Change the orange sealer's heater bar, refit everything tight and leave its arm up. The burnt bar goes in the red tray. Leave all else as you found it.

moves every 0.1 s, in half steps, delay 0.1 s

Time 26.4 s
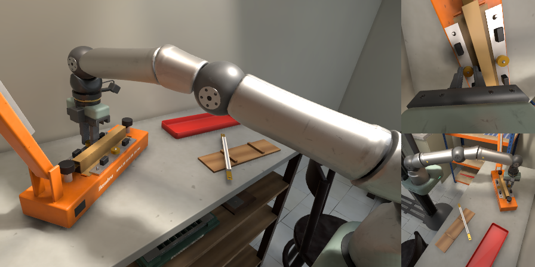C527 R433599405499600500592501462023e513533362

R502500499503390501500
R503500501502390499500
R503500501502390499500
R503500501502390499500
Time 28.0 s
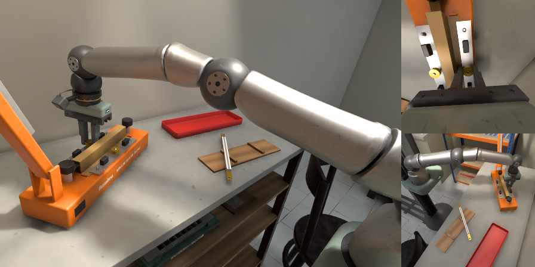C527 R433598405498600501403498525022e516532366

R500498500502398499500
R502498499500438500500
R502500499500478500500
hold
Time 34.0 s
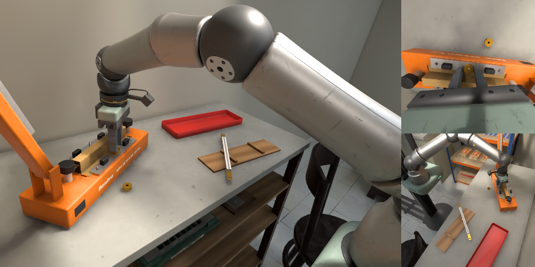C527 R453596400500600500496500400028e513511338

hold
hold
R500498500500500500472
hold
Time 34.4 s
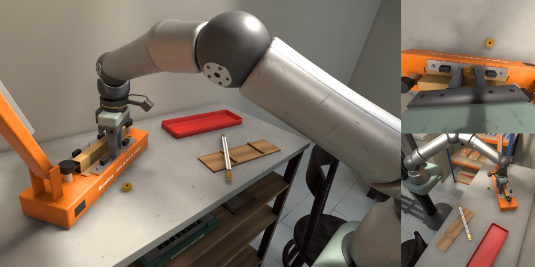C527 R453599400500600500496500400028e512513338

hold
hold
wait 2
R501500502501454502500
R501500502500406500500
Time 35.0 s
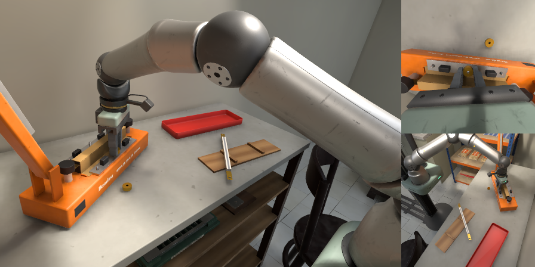C527 R453599400500600500496500400023e512513338

R500500500500392500500
R500500500500390500500
R500500500500390500500
R500500500500390500500e511490519
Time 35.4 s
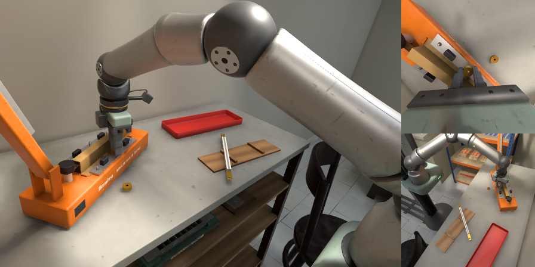C527 R453599400500600500559500419022e515509342

R500500500499390498500
R502500499499390498500
R502498499497390499500
R502498499499390498500
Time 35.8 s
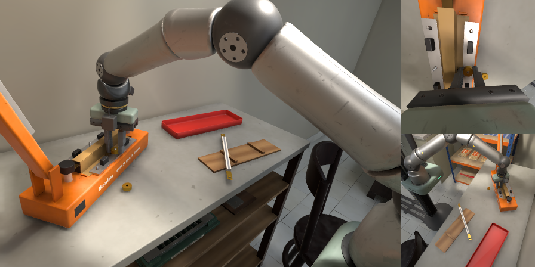C527 R452599400500600501600500502022e518507347

R502498499500390500500
R502498499499392498500
R503498501499390498500e511496519
R503498501499390498500
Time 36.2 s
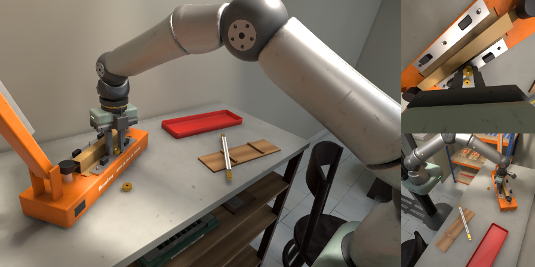C527 R452599400500600500573500568022e521505352

R503498501500390500500
R503498501500390500500
R503498501499390498500
R503498501499390498500
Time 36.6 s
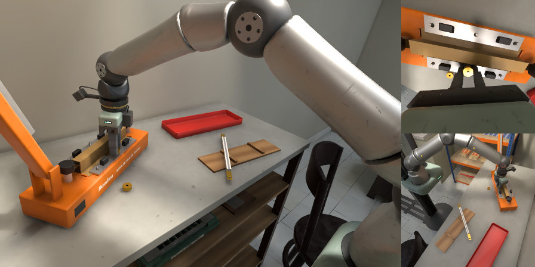C527 R452599400500600500497500600022e524504357

R503498501500390500500
R503498501500392500500
R504498502500392500500
R502498503500390500500
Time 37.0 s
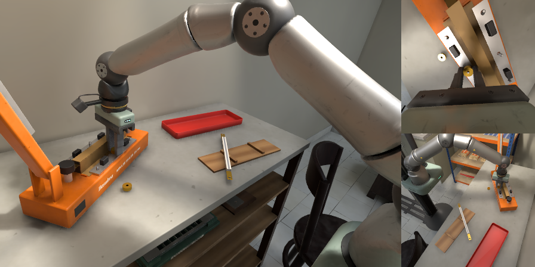C527 R452599400500600500417500555022e527504363

R502498503500390500500e511502519
R501498502500398500500
R501498502500438500500
R501498502500486500510
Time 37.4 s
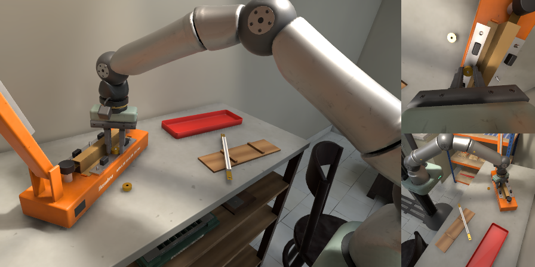C527 R453599400500600500403500477022e529505367

R501498502500544500506
R500500500500590500500
R499502498500608500500
R500500500500610500500
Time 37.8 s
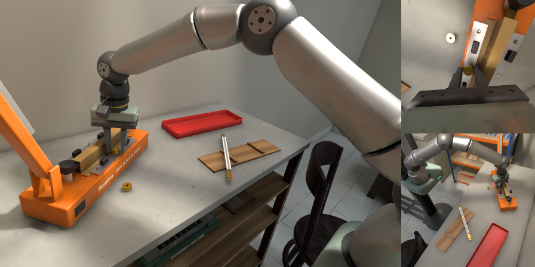C527 R453598400500600500400500502028e529504366

R501500502500610500500
R500500500500610500500
R499500498500610500500
R500500500500610500500
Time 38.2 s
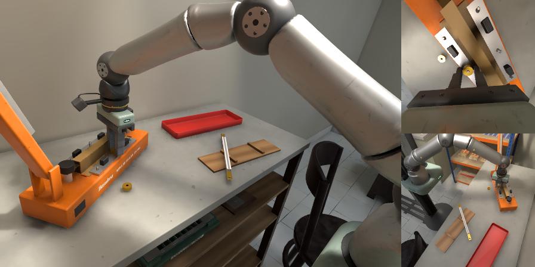C527 R453598400500600500436500577028e526504361

R500502500499610498500
R500502500499608498500
R500500500500608500500e484504470
R500498500500610500500
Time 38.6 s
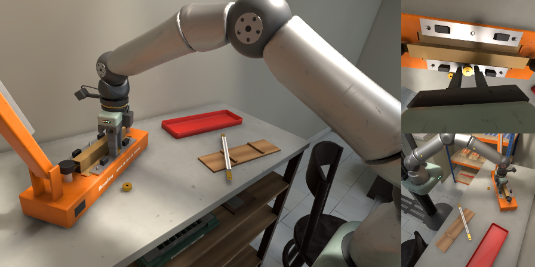C527 R453599400500600500515500599028e523505356

R500500500500610500500
R501502502500610500500
R502502499500610500500
R499500498500608500500
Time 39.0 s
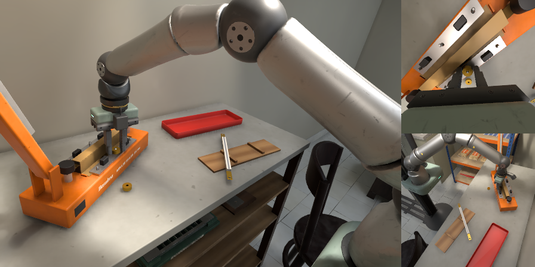C527 R453599400500600500584500554028e520506350

R500500500500610500500
R500500500500610500500
R500500500500610500500
R500500500500610500500
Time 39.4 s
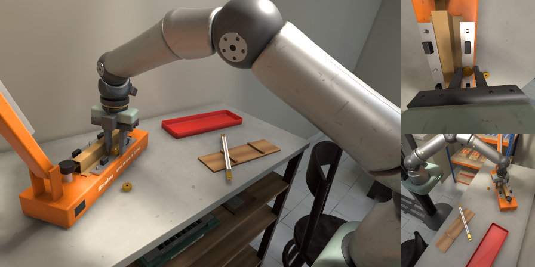C527 R453599400500600500596500473028e517507345

R500502500500608500500e483518475
R500500500500608500500
R500500500500610500500
R500500500500602500500
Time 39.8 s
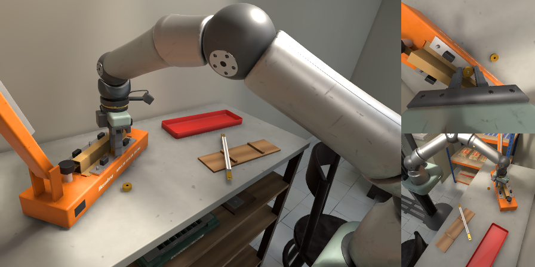C527 R453599400500600500544500410028e514511340

R500500500500564500500
hold
R501500502
hold
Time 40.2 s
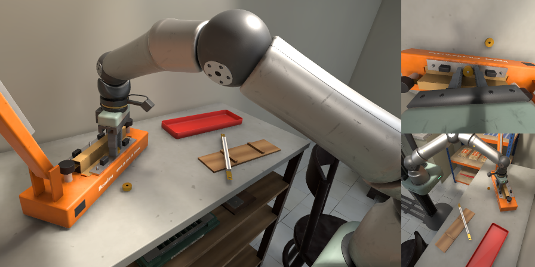C527 R453599400499600500496500400028e512512338

R500500500500492500472
R500500500500454500500
R501500502500412500500
R500500500500394500500
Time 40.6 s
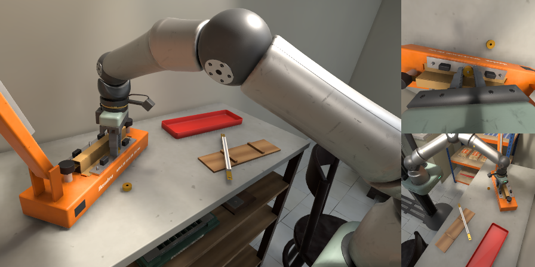C527 R453599400500600500512500401024e513512339

R500500500500390500500
R500500500500390500500e508490516
R500500500500390500500
R500500500500390500500
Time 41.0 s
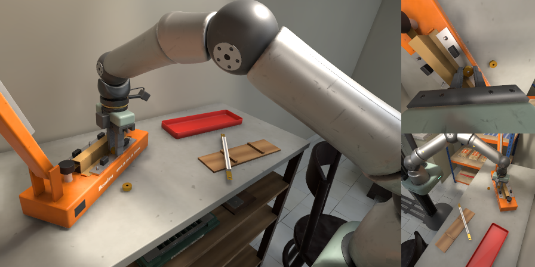C527 R453599400500600500581500442024e515509343

R502500499500390500500
R502500499500390500500
R502500499500390500500
R502500499500390500500
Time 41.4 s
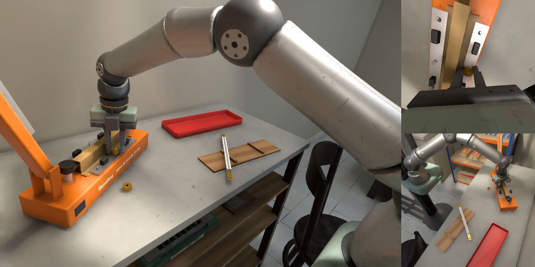C527 R452599400500600500599500512024e518506348

R503500501500390500500
R503500501499390498500
R503500501499390498500
R503500501500390500500e511496519
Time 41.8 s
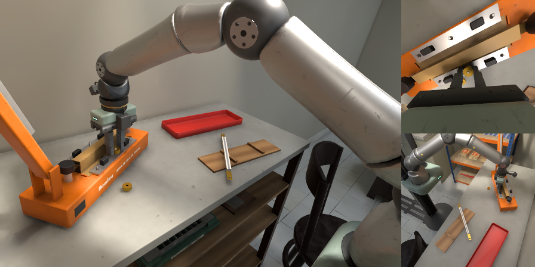C527 R452599400500600500548500588024e521505353

R503500501500390500500
R503500501500392500500
R503500501500392500500
R503500501500390500500
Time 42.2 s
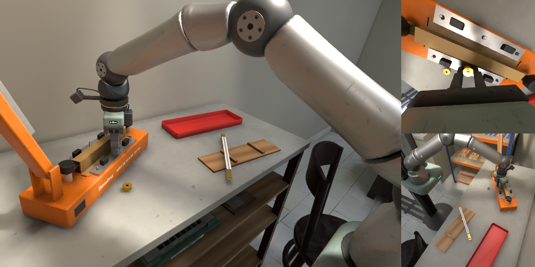C527 R452599400500600500476500597024e524504358

R503500501500390500500
R503500501500390500500
R501500502500390500500
R501500502500390500500
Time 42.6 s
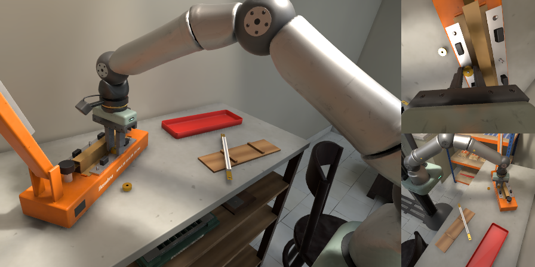C527 R452599400500600500407500537024e528504364

R501500502500398500500
R501500502500438500500
R501500502500486500510
R501500502500544500505e492496484
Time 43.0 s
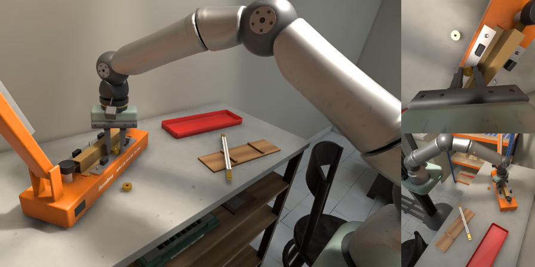C527 R453599400500600500405500469024e530505369

R500500500500590500500
R499500498500608500500
R500500500500610500500
R500500500500610500500
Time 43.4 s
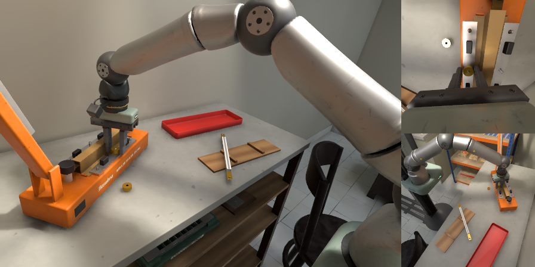C527 R453599400500600500403500524029e528504365

R499500498500610500500
R500500500500610500500
R500500500499610498500
R500500500499608498500
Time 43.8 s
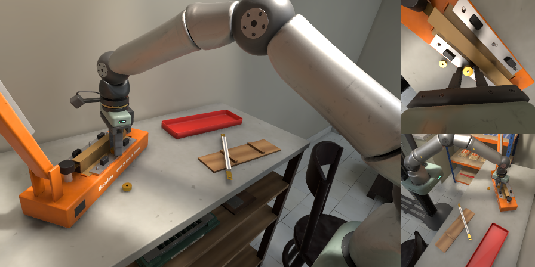C527 R453598400500600500454500589029e525504359

R500502500500610500500
R500500500502610499500
R500500500502610499500
R500500500500608500500e484506472
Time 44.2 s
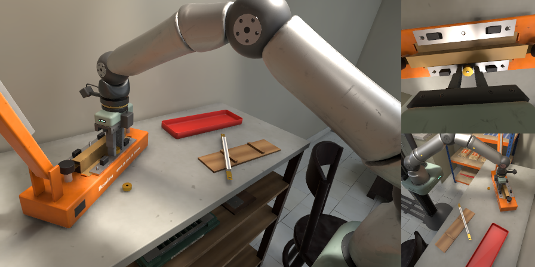C527 R453599400500600500536500593029e522505354

R500500500500610500500
R500500500500610500500
R500502500500610500500
R500500500500608500500
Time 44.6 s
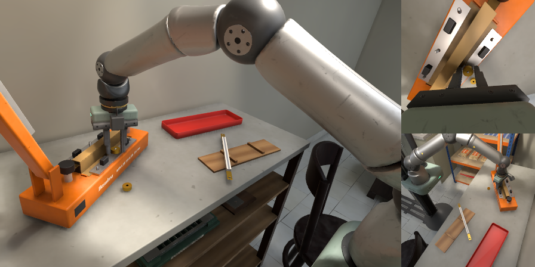C527 R453599400500600500594500535029e519506349

R500500500500608500500
R500500500500610500500
R500502500500610500500
R500502500500610500500e486516473
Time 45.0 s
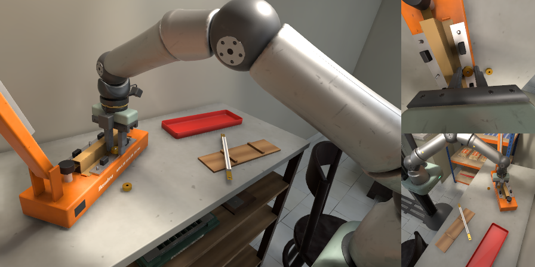C527 R453599400500600500593500463029e516508344

R501500502500610500500
R500500500502608499500
R500500500502602499500
R499500498500564500500
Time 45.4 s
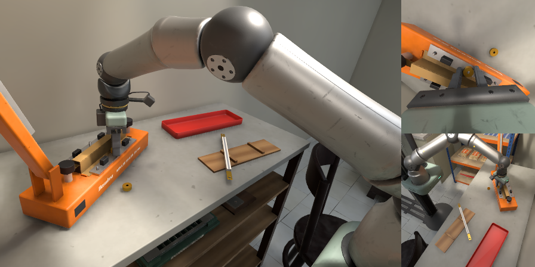C527 R453599400500600500534500406029e513512339

hold
R501500502
R501500502500500500500
hold
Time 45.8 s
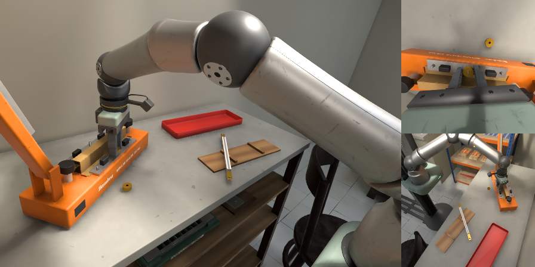C527 R453599400500600500496500400029e512513338

R500500500500492500471
R500500500500452500500
R500500500500412500500
R500500500500394500500
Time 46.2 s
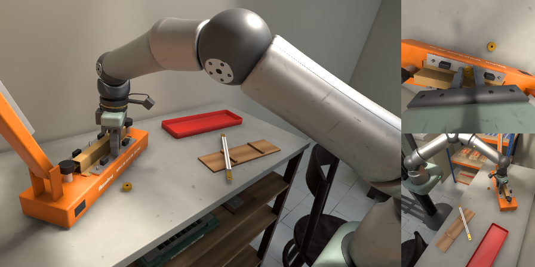C527 R453599400500600500512500401022e513512339

R500500500500390500500
R500500500500390500500e510488515
R500500500498390501500
R500500500498390501500
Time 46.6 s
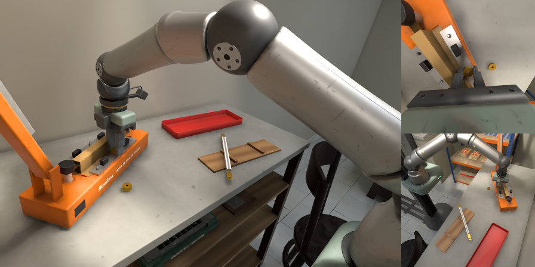C527 R453599400500600500587500451022e515509343

R502500499500390500500
R502500499500390500500
R502500499500390500500
R502500499499390498500
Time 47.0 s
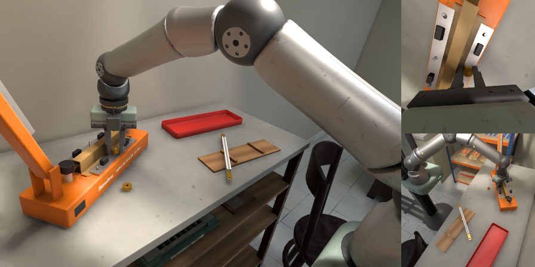C527 R452599400500600500594500533022e518506348

R503500501499392498500
R503500501499392498500e511496519
R503500501499390498500
R503500501499390498500
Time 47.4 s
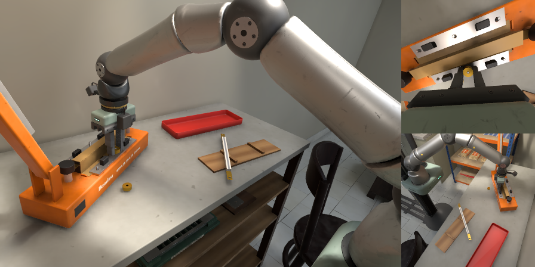C527 R452599400500600500538500592022e521505353

R503500501499390498500
R503498501499390498500
R503498501499390498500
R503498501500390500500
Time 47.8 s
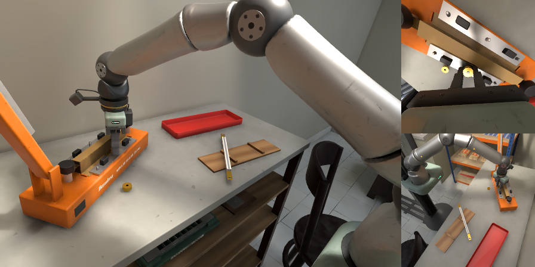C527 R452599400500600500456500590022e524504358

R503498501500392500500
R503498501499392498500
R501498502500390500500e509502520
R501498502500390500500
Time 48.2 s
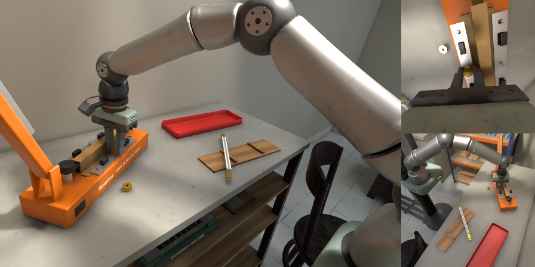C527 R452599400500600500407500537022e527504364

R501498502500398500500
R501498502500438500500
R501498502500486500510
R501498502500544500506
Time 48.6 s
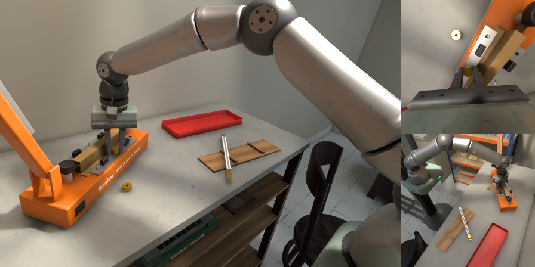C527 R453599400500600500405500469022e530505368

R500500500500590500500
R499502498500608500500
R500500500500610500500
R500500500500610500500
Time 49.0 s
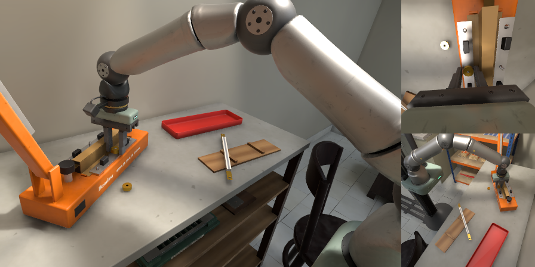C527 R453599400500600500403500524028e528504365

R500500500499610498500
R500500500499608498500
R500502500500610500500
R500502500502610499500e487502470
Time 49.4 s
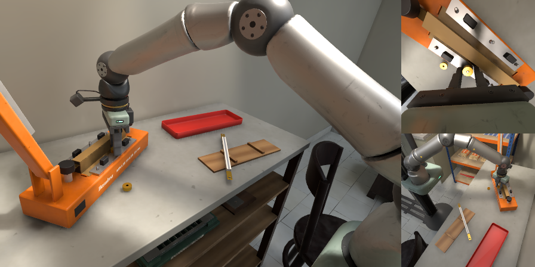C527 R453598400500600500453500588028e525504360

R500500500500608500500
R499500498500610500500
R500500500500610500500
R500500500500610500500
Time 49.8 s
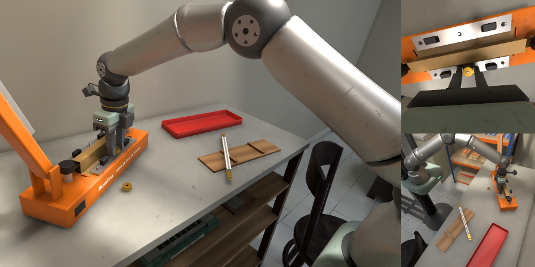C527 R453599400500600500545500589028e522504354

R503500501500610500500e484508472
R500500500500608500500
R499502498500608500500
R500500500500610500500
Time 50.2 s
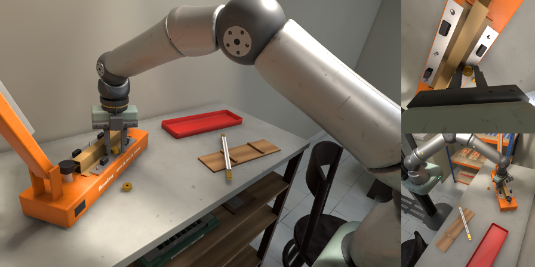C527 R453599400500600500597500526028e519506348

R500500500500610500500
R500500500500608500500
R501502502500610500500
R500500500500610500500
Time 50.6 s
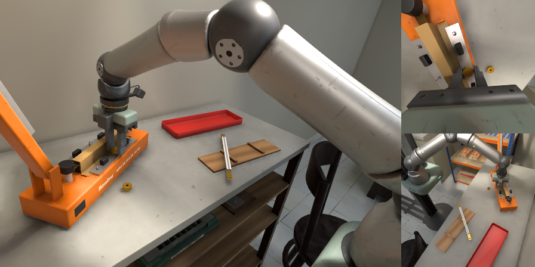C527 R453599400500600500583500445028e516508344

R500500500500608500500
R500500500500610500500e484518477
R500502500500602500500
R499500498500562500500
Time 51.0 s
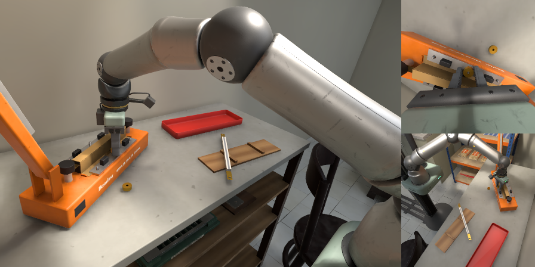C527 R453599400500600500514500401028e513511339

hold
R501500502500504500500
hold
hold
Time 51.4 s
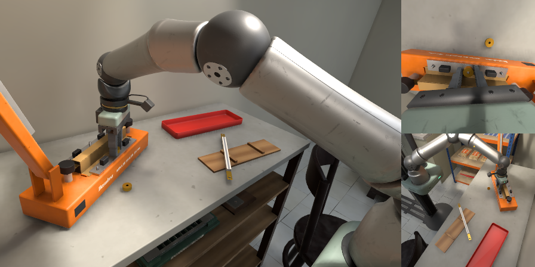C527 R453599400500600500495500400028e512513338

R500500500500452500472
R500500500500404500500
R498498501500390500500
R500498500500390500500
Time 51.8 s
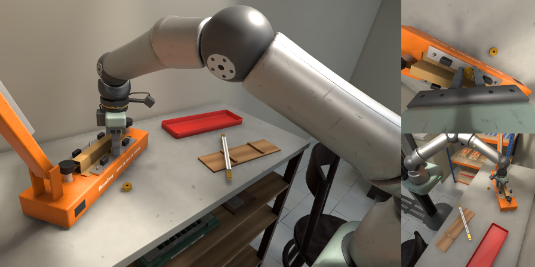C527 R453599400500600500541500409022e513511340

R500498500500390500500
R500498500500390500500
R500498500500390500500e511490517
R502498499500390500500
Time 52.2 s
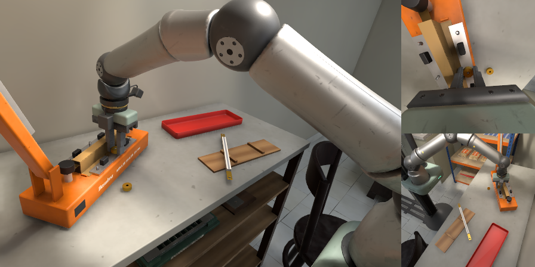C527 R453599400500600500595500470022e516508345

R502498499500390500500
R502498499500390500500
R502498499500390500500
R503498498499390498500
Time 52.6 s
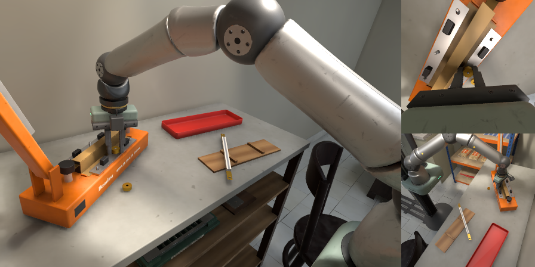C527 R452599400500600500590500543022e519506349

R503498498499392498500
R504498499500390500500e508494519
R504498499499390498500
R504498499499390498500
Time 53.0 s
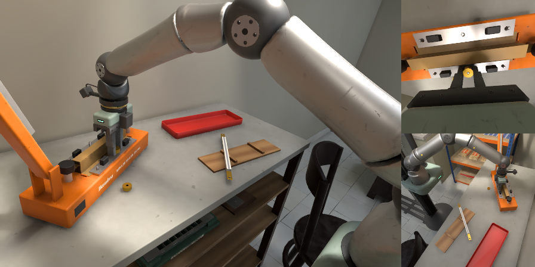C527 R452599400500600500518500598022e522505354

R504498499500392500500
R504498502500392500500
R504496502499390498500
R504496502500390500500
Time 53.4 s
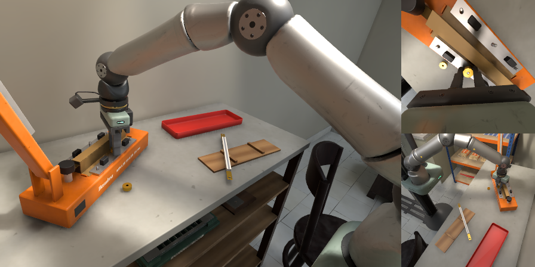C527 R452599400500600500438500579022e525504359

R504494502500390500500
R502494503500390500500
R501498502500390500500
R501498502500398500500
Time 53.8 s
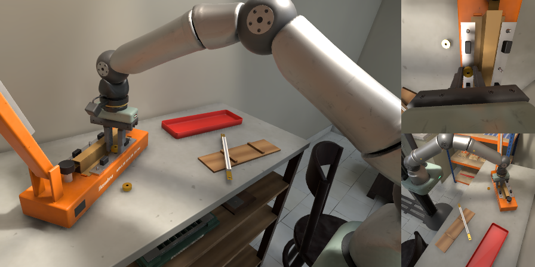C527 R452598400500600500400500506022e528504365

R501498502500438500500
R501500502500480500500
hold
hold
